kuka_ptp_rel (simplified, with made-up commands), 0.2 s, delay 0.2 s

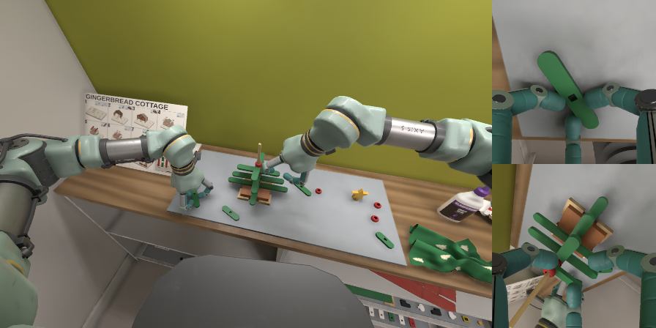R joints 88 35 -87 117 -127 80 66, 495 -42 144, 27 38 -89, -96 13 -24, 37, tips 0 -27 133, 22 13 132, -23 13 132. L joints 78 45 -93 109 -132 98 -31, 459 219 9, 0 0 -100, 42 -91 0, 22, tips 0 21 132, 15 -10 130, -15 -10 131. Torso joints 254. Base. Camera 106 9 567, 69 7 -72, 11 -99 0

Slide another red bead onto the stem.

R: PTP_REL {A1 1.86, A2 3.88, A3 -3.90, A4 -1.18, A5 2.72, A6 3.15, A7 -13.67}
R: GRIP(37.4)
L: PTP_REL {A1 3.82, A2 -1.04, A3 1.65, A4 0.80, A5 1.43, A6 5.16, A7 5.46}
L: GRIP(6.8)
